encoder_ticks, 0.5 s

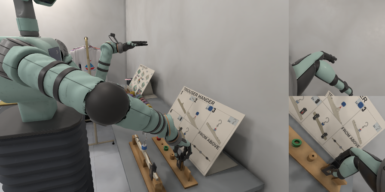R joints 61 57 -91 83 50 -38 80, 542 -288 70, 0 0 -100, 100 5 0, 12, tips 13 26 104, 18 50 105, 3 51 105. L joints 28 8 8 134 39 -77 109, 490 177 508, 64 -77 5, -76 -64 -10, 81, tips 13 10 103, 18 -89 104, 3 -89 105. Torso joints 443. Base. Camera 233 -756 539, 27 90 -34, 96 -28 2
2743,2699,1013,2995,2611,1611,2958,12,13,26,104,18,50,105,3,51,105,2372,2138,2138,3572,2489,1168,3287,81,13,10,103,18,-89,104,3,-89,105,443,0,0,2048

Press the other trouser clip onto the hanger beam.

2806,2755,1012,3121,2655,1521,3012,0,14,40,100,17,41,102,3,46,103,2370,2138,2138,3572,2488,1170,3286,81,13,10,103,18,-89,104,3,-89,105,443,0,0,2048
